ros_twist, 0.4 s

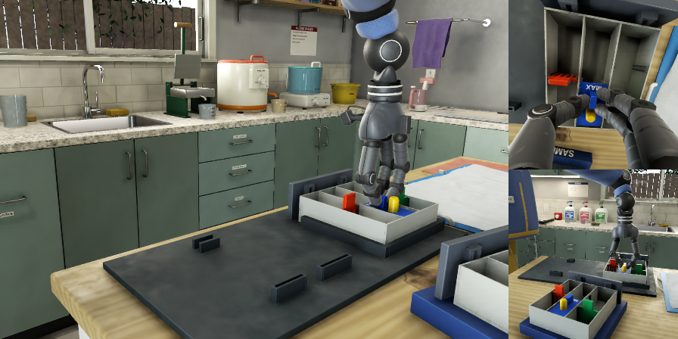R 931 -26 87, 7 1 -100, 91 40 7, 8, tips 0 -17 176, 15 14 177, -15 14 178. Camera 414 -683 333, 35 90 -25, 93 -36 2

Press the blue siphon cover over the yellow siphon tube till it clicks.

twist: {linear: {x: -0.001, y: 0.000, z: 0.001}, angular: {x: 0.00, y: 0.00, z: 0.00}}
gripper: {position: 0.014}
thumb: {thumb_x: 0.000, thumb_y: -0.006, thumb_z: 0.000}
index: {index_x: 0.000, index_y: 0.006, index_z: 0.001}
middle: {middle_x: 0.000, middle_y: 0.010, middle_z: 0.001}
